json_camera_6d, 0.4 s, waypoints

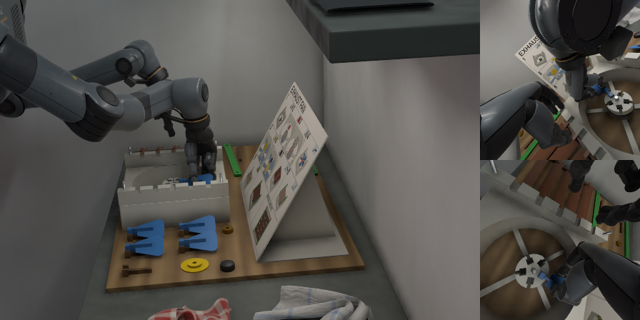R -104 52 1755, 0 99 -15, 24 15 96, 5, tips 17 27 124, 24 48 124, 6 49 123, -14 43 56. L -145 -73 1834, 6 93 36, -98 -2 20, 43, tips 17 -17 124, 26 -77 125, 6 -77 124, -13 -40 67. Base. Camera 741, -5 -93 -36
{"right": {"position": [-0.104, 0.052, 1.755], "rotation": [-0.970, 0.041, 0.239, 0.243, 0.149, 0.959], "gripper": 0.005, "thumb": [0.017, 0.027, 0.124], "index": [0.024, 0.048, 0.124], "middle": [0.006, 0.049, 0.123], "ring": [-0.014, 0.043, 0.056]}, "left": {"position": [-0.145, -0.073, 1.834], "rotation": [-0.195, 0.366, -0.910, -0.979, -0.015, 0.203], "gripper": 0.043, "thumb": [0.017, -0.017, 0.124], "index": [0.026, -0.077, 0.125], "middle": [0.006, -0.077, 0.124], "ring": [-0.013, -0.040, 0.067]}, "base": [0.000, 0.000, 0.000]}

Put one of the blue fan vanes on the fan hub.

{"right": {"position": [-0.105, 0.058, 1.758], "rotation": [-0.970, 0.042, 0.239, 0.243, 0.148, 0.959], "gripper": 0.003, "thumb": [0.017, 0.026, 0.123], "index": [0.024, 0.050, 0.124], "middle": [0.006, 0.049, 0.122], "ring": [-0.013, 0.043, 0.056]}, "left": {"position": [-0.145, -0.073, 1.834], "rotation": [-0.195, 0.366, -0.910, -0.979, -0.015, 0.203], "gripper": 0.044, "thumb": [0.016, -0.017, 0.123], "index": [0.026, -0.077, 0.124], "middle": [0.006, -0.077, 0.124], "ring": [-0.013, -0.040, 0.067]}, "base": [0.000, 0.000, 0.000]}
